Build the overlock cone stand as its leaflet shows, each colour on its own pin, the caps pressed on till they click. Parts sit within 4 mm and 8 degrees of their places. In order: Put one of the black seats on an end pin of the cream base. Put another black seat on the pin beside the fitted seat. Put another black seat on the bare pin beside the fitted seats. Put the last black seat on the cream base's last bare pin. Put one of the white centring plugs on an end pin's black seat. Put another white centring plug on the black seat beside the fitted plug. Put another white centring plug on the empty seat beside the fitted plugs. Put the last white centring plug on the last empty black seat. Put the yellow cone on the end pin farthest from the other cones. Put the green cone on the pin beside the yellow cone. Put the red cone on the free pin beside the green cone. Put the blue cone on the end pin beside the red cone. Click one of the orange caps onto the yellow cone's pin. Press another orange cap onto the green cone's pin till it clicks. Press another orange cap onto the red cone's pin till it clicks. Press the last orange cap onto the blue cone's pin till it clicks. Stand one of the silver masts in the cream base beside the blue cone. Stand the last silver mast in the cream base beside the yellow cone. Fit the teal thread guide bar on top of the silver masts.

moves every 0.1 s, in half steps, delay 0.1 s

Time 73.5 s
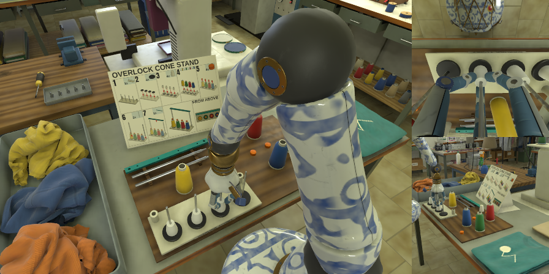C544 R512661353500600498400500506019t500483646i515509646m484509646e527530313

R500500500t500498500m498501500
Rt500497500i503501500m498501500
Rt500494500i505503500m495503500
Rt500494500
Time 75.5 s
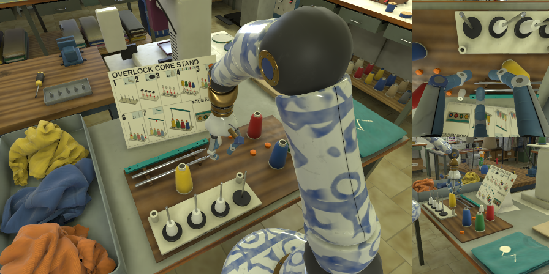C544 R513640385500600497400501506036t500474646i522513646m478513646e528532321

R504538600
R502538600
R504538602
R504538600
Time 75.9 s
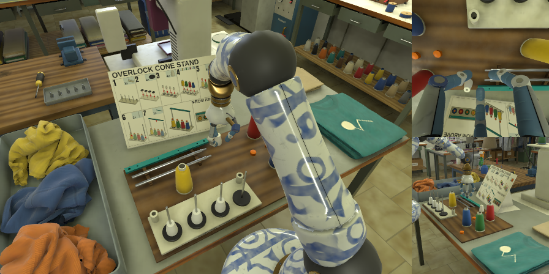C544 R513648407500600498400500505036t500474646i522513646m478513646e522546338

R503536590504500502500
R502530574
R500520550
R500508524
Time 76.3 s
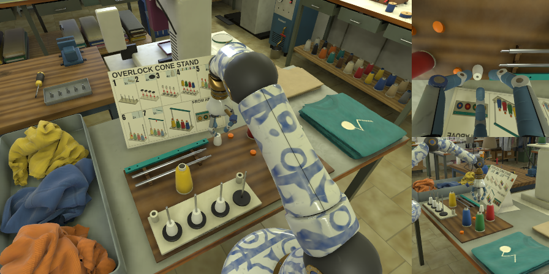C544 R513655426500600499400500505036t500474646i522513646m478513646e522560352

hold
hold
hold
R500518500
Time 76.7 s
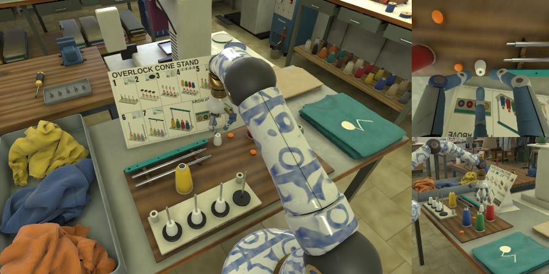C544 R513656429500600500400500505036t500474646i522513646m478513646e522563354

R500534500
R502540500
R502538500
R500530498
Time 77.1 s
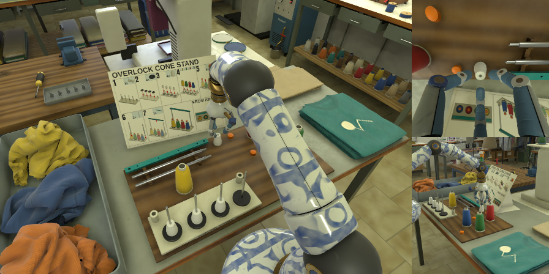C544 R513662429500600500400500505036t500474646i522513646m478513646e522565355

R500520498
R500510498
hold
hold
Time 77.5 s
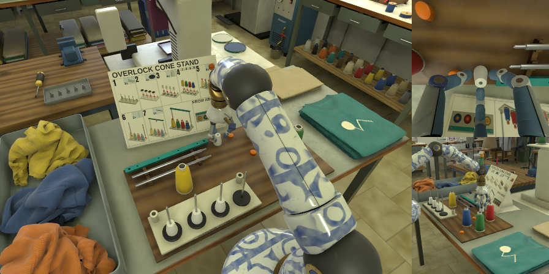C544 R513667429500600500400500505036t500474646i522513646m478513646e522567357

Rt500502500i498499500m502499500
R500500500t500508500i493496500m506496500
Rt500511500i490494500m509495500
Rt500501499i498499499m502499499
Rt500505498i493496497m507496497
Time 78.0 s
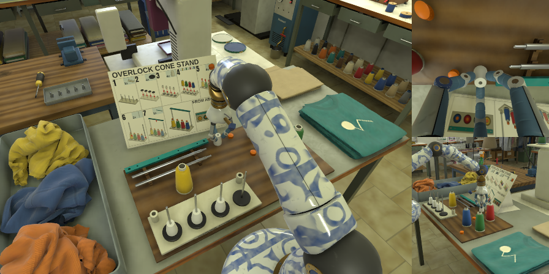C544 R513667429500600500400500505021t500482647i516509647m483510647e522567357

Rt500507497i491495495m510494495
R500496500
R501472494e493482487
R504444482m507496497
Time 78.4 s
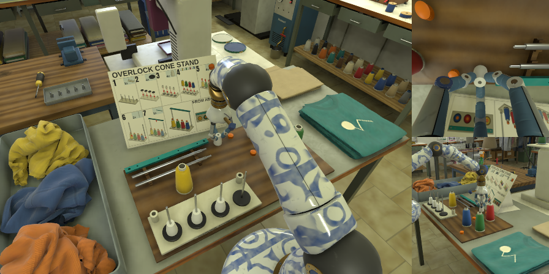C544 R513666428500600500400500505018t500483646i514508645m486508645e522567357

R510432453
R518432424
R522434408
R522438406
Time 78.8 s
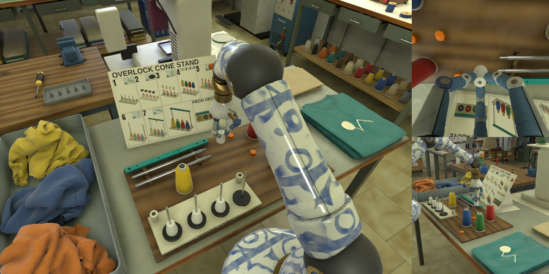C544 R516652417499600501400499505018t500483646i514509645m485509645e522554347

R522440406498500498500
R522440404
R522440402
R522440404
